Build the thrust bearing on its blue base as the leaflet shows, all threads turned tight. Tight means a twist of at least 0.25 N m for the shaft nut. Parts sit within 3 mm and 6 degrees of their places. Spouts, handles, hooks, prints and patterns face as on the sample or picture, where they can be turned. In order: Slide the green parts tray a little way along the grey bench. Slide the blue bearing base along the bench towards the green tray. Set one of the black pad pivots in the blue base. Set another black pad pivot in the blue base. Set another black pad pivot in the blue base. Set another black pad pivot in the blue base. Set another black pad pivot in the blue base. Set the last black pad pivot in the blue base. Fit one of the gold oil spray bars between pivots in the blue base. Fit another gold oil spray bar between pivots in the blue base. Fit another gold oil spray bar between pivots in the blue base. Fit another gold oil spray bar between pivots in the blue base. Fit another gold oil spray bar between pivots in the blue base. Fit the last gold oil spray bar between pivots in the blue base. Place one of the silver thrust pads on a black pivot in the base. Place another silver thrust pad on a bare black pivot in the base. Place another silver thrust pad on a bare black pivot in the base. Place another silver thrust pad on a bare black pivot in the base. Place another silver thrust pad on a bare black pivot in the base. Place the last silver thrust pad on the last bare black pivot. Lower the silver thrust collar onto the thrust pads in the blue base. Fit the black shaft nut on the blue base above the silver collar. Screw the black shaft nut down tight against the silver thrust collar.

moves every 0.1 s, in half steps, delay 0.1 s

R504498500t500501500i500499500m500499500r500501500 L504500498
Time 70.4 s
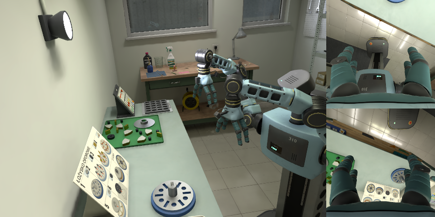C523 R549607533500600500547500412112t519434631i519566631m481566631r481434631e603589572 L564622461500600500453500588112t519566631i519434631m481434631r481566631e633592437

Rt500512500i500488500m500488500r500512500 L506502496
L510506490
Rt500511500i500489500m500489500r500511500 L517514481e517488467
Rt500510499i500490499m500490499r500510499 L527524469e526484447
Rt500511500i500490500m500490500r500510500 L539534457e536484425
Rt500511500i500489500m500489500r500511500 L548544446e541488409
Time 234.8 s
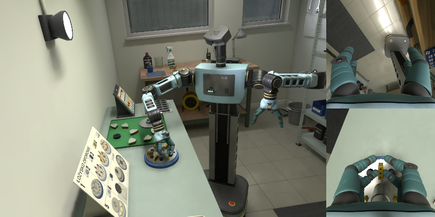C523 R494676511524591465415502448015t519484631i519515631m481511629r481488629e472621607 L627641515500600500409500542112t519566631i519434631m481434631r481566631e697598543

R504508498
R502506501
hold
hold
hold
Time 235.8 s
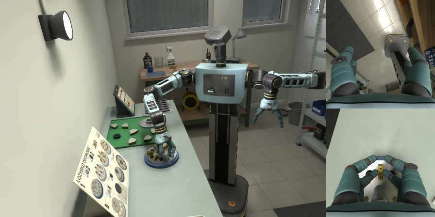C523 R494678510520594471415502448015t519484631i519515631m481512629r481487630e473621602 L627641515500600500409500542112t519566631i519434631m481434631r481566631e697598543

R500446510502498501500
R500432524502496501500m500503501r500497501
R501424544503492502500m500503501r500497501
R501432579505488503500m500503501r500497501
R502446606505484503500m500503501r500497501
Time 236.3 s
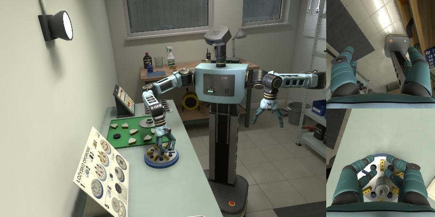C523 R495667514519594472416501446025t519479631i519520631m481517630r481483630e471617605 L627641515500600500409500543112t519566631i519434631m481434631r481566631e697598543

R501470628507482505500t500501500
R501486635507480505500e476476605
R502496638508480506500
R503500636509478504500m500501500
R503502636509478504500
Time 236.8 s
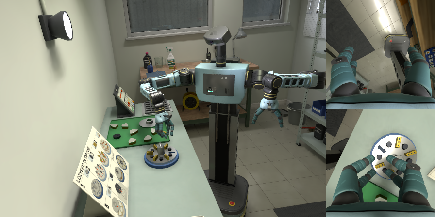C523 R495660539518596477423499436024t519480631i519520631m481519631r481481631e465611625 L627641515500600500409500543112t519566631i519434631m481434631r481566631e697598543

R502504638509478504500
R502508638507480505500
R504514634507482505500
R503528619507484505500
R503544597505486503500
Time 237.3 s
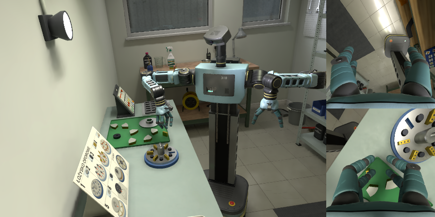C523 R495661568517597484433499425024t519480631i519520631m481520631r481480631e468605651 L627641515500600500409500543112t519566631i519434631m481434631r481566631e697598543

R501554569505488503500
R502554546
R503546524503494502500
R501536513
R501524506
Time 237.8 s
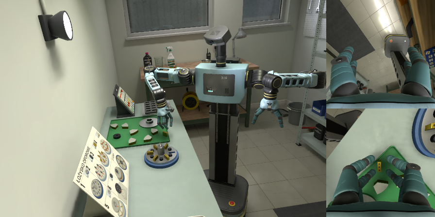C523 R495671583516598488439500420024t519480631i519520631m481520631r481480631e472601662 L627641515500600500409500543112t519566631i519434631m481434631r481566631e697598543

R502516504
R501508503
R502504501
hold
R502500501
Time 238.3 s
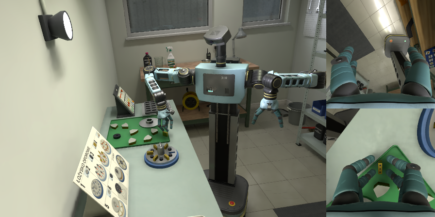C523 R495675583515598488440500420024t519480631i519520631m481520631r481480631e472601662 L627641515500600500409500543112t519566631i519434631m481434631r481566631e697598543

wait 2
R499512504500502500500
R498524506
R498534506499502497500
R499534504
R501528503
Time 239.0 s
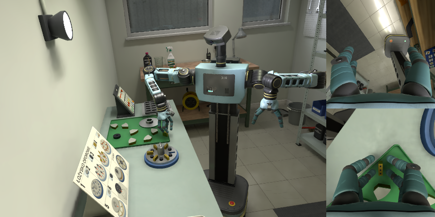C523 R495679584516598488439500420024t519480631i519520631m481520631r481480631e472602661 L627641515500600500409500543112t519566631i519434631m481434631r481566631e697598543

R502518501
R502508501
hold
hold
hold
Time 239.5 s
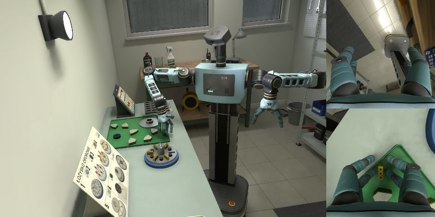C523 R495683584517598488439501421024t519480631i519520631m481520631r481480631e471603660 L627641515500600500409500543112t519566631i519434631m481434631r481566631e697598543

Rt500504500i500495500m500490499r500512498
Rm500486495r500514495
Rm500486495r500514495
Rm500486494r500514494
Rm500486494r500514494
hold
Rr500513494
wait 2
R502494501
R502486501
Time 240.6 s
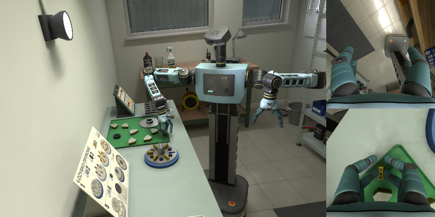C523 R495683584517598488439501421015t519484631i519515631m481512629r481489629e471603661 L627641515500600500409500543112t519566631i519434631m481434631r481566631e697598543

R502470501
R502456501
R503438492500494500500
R504428476498486499500
R509426445498476496500
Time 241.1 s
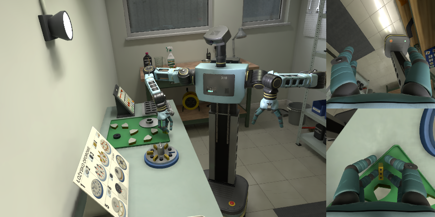C523 R495676583517598488440500420015t519484631i519515631m481512629r481489629e472601662 L627641515500600500409500543112t519566631i519434631m481434631r481566631e697598543

R512436416496470495500
R517458392496464492500
R520476380496460492500e468542371
R521490376494458491500e481536360
R521494376494458491500
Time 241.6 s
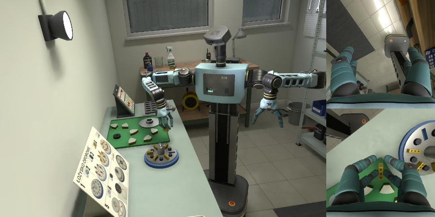C523 R498664565523597490459501409015t519484631i519515631m481512629r481489629e466608645 L627641515500600500409500543112t519566631i519434631m481434631r481566631e697598543

R521500376496458492500
R521502378496460492500
R517510388496466495500
R514520403496472495500
R511530428495478497500
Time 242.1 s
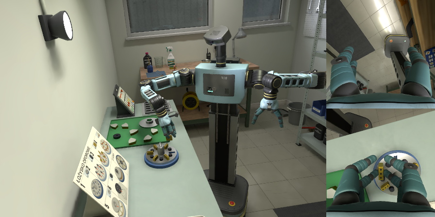C523 R502664538532595497489501401015t519484631i519515631m481512629r481489629e467614615 L627641515500600500409500542112t519566631i519434631m481434631r481566631e697598543

R507536451497484498500
R503538475498490499500
R500534490
R499524497497498501500
R500514500
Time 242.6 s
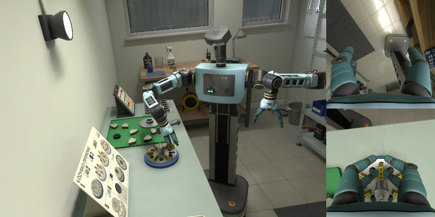C523 R504671527535594501501500400015t519484631i519515631m481512629r481489629e472618603 L627641515500600500409500543112t519566631i519434631m481434631r481566631e697598543

R499508502
hold
R501502503
R501500503
hold
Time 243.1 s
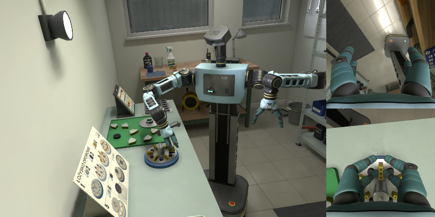C523 R504673527535594500501499400015t519484631i519515631m481512629r481489629e472619603 L627641515500600500409500543112t519566631i519434631m481434631r481566631e697598543

hold
R501504503501500498500
R501508503
R502510501
R499510502
R499508502501500503500
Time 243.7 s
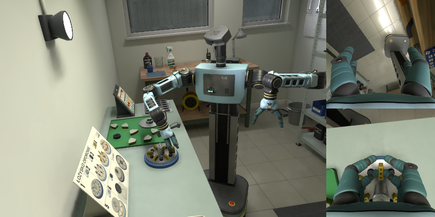C523 R504675527535594500501500400015t519484631i519515631m481512629r481489629e473620603 L627641515500600500409500543112t519566631i519434631m481434631r481566631e697598543

R496506502501500506500
R501506503500500514500
R505508503500500522500
R510510502500500522500
R509510501500500517500
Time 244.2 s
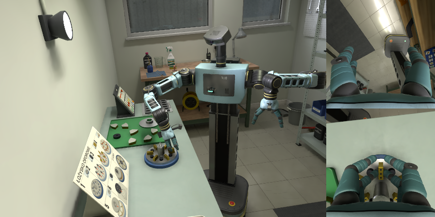C523 R504677527527596501501500400015t519484631i519515631m481512629r481489629e473619602 L627641515500600500409500542112t519566631i519434631m481434631r481566631e697598543

R506510502500500510500
R503508502
R501504503499500502500
hold
hold
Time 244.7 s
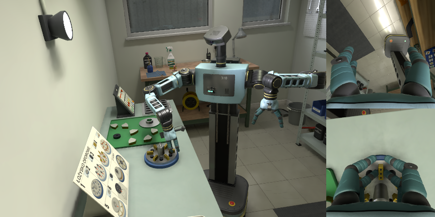C523 R505679527521598501501500400015t519484631i519515631m481512629r481489629e474619601 L627641515500600500409500543112t519566631i519434631m481434631r481566631e697598543

hold
Rm500493497r500507497
Rm500501500r500501500
Rt500498500i500502500m500502500r500498500
Rt500495500i500505500m500504500r500496500
Rt500492500i500508500m500508501r500492501
R501500503t500494500m500509501r500491501
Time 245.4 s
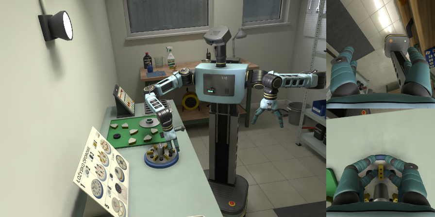C523 R505679527521598501501500400018t519482631i519517631m481515629r481487629e474619601 L627641515500600500409500543112t519566631i519434631m481434631r481566631e697598543

Ri500504500m500506501
Rm500504501r500495501
R499496502m500504502r500495501
R499488502r500495502
R499474502500502500500m500504502r500495502
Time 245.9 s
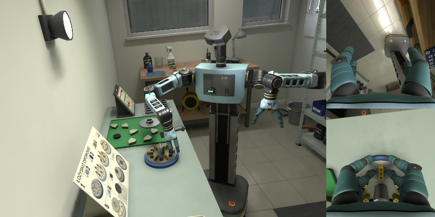C523 R505679527521598501501500400030t519477631i519523631m481521630r481480630e474619601 L627641515500600500409500543112t519566631i519434631m481434631r481566631e697598543

R498456503500504500500r500496501
R493438507502512501500m500501500r500499500
R485422511501520503500m500499499r500501499
R471418521502532504500
R455418530502538504500
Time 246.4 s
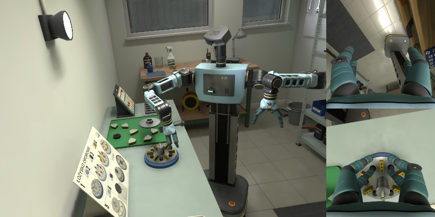C523 R504669528520598500495501400030t519477631i519523631m481524632r481476632e472616602 L627641515500600500409500543112t519566631i519434631m481434631r481566631e697598543

R438432540504542505500
R428450547504544505500
R421468550504544505500
R420484552505544503500
R423494551505544503500
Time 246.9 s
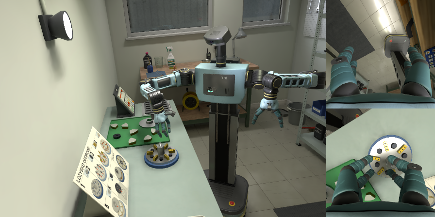C523 R491656536516599496465502406030t519477631i519523631m481523631r481477631e467610613 L627641515500600500409500543112t519566631i519434631m481434631r481566631e697598543

R423498551507546505500e489486558
R426500551507544505500
R426498551507544505500
R427500549505544503500
R427500549505544503500
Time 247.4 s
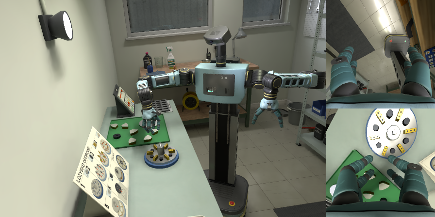C523 R474655546512599495436504423030t519477631i519523631m481523631r481477631e465608625 L627641515500600500409500543112t519566631i519434631m481434631r481566631e697598543

R427500549506544502500
R426498551508544503500
R426500551508544503500
R426500551508544503500
R426506551506544502500
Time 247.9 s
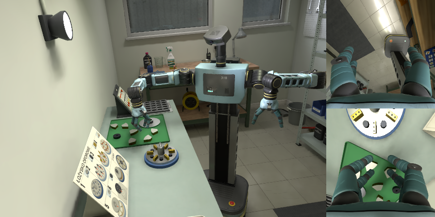C523 R457655557509600496414506449030t519477631i519523631m481523631r481477631e465607634 L627641515500600500409500543112t519566631i519434631m481434631r481566631e697598543

R426514551506544502500
R429530550506546502500
R435548548507546500500
R447564541506542499500
R461574531506538499500
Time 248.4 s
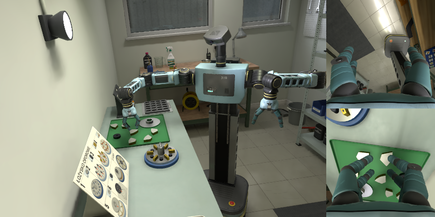C523 R441660567508600498402507481030t519477631i519523631m481523631r481477631e465607640 L627641515500600500409500543112t519566631i519434631m481434631r481566631e697598543

R475574522504532501500
R485566514503526502500
R493554507502520501500
R497542505
R501530503500506500500
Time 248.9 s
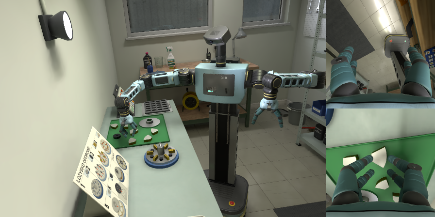C523 R435675572508600500400508505030t519477631i519523631m481523631r481477631e465610640 L627641515500600500409500543112t519566631i519434631m481434631r481566631e697598543

R501518503
R502510501
R502504501
R502502501
hold
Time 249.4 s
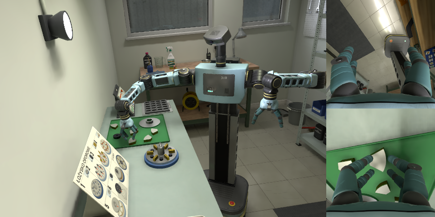C523 R435680572508600500401508508030t519477631i519523631m481523631r481477631e465611639 L627641515500600500409500543112t519566631i519434631m481434631r481566631e697598543

hold
hold
Rt500482500i500501500m500501500r500487501
Rt500480500r500485501
Rt500482499r500486501
Rr500487500
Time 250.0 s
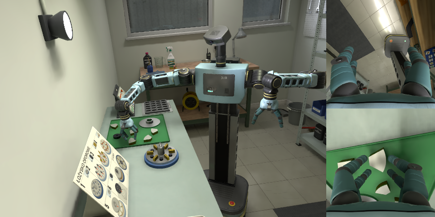C523 R435680572508600500401508508046t519461632i519523631m481523631r481467632e465611639 L627641515500600500409500543112t519566631i519434631m481434631r481566631e697598543

Rr500491499
Rr500493499
hold
hold
hold
R502510504500502500500
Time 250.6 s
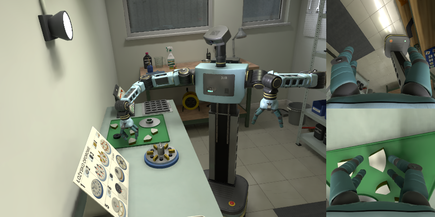C523 R435680572508600500401508508052t519456631i519524631m481524631r481456631e465611639 L627641515500600500409500543112t519566631i519434631m481434631r481566631e697598543

R503522507500504500500
R503532507
R502532504
R502526501
R502518501
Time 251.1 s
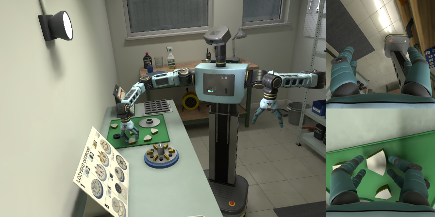C523 R435685573508600500401508509052t519456631i519524631m481524631r481456631e466612639 L627641515500600500409500543112t519566631i519434631m481434631r481566631e697598543

hold
R502502501
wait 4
R503498499
hold
hold
hold
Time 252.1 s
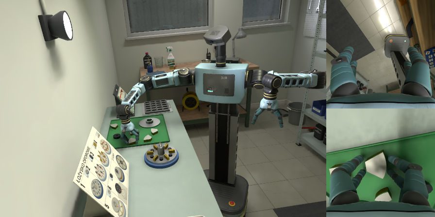C523 R435687573508600499401508509052t519456631i519524631m481524631r481456631e466613638 L627641515500600500409500543112t519566631i519434631m481434631r481566631e697598543

Rt500510500i500492500m500492500r500507500
Ri500487497m500488497r500514500
Ri500487497m500488497
Ri500487496m500487496r500512500
Rt499504500i500486494m500487495r500513499
Rt499506501m500486495r500513499
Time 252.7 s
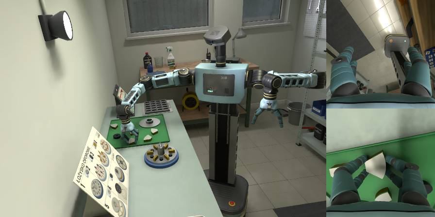C523 R435687573508600499401508509036t519464631i519516630m481516630r481463631e466613638 L627641515500600500409500543112t519566631i519434631m481434631r481566631e697598543

Rt499508500i500488495m500486494
Rt499511500
Rt499513499
Rt499514498
hold
hold
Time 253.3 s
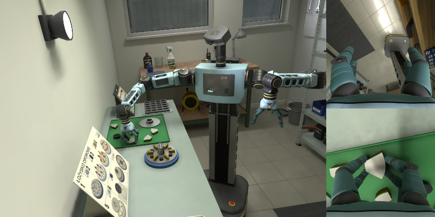C523 R435687573508600499401508509034t519465632i519515630m481515630r481464632e466613638 L627641515500600500409500543112t519566631i519434631m481434631r481566631e697598543

R502492501
R502484501
R502470501
R506456499
R516446487499506502500
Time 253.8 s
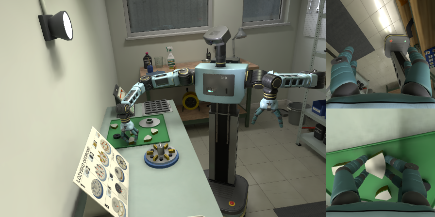C523 R435684573508600499401508509034t519466632i519515630m481515630r481464632e466612639 L627641515500600500409500543112t519566631i519434631m481434631r481566631e697598543

R532438468500510500500
R552444446500518500500e495490472
R569454426501524498500
R581466415501528498500
R583470412501532498500
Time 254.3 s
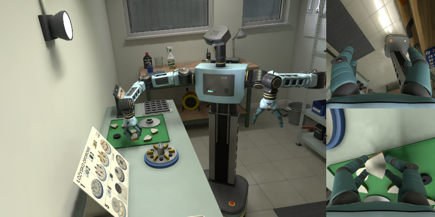C523 R444674563508600499402508521034t519466632i519515630m481515630r481464632e465610636 L627641515500600500409500543112t519566631i519434631m481434631r481566631e697598543

R585474413499532497500
R584474415498532499500
R578480420498526499500
R569486429498522499500
R556498441499518497500
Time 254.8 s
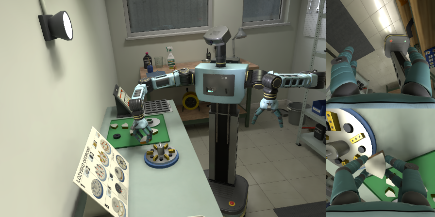C523 R461669544508600497410509542034t519466632i519515630m481515630r481464632e466611623 L627641515500600500409500543112t519566631i519434631m481434631r481566631e697598543

R545508456499514497500
R527516475498508499500
R515520489
R506516499
R502512501
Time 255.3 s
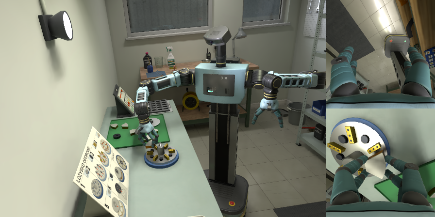C523 R469672536509600496413510549034t519466632i519515630m481515630r481464632e467613615 L627641515500600500409500543112t519566631i519434631m481434631r481566631e697598543

R501506503
hold
hold
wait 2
R502498501500502500500
hold
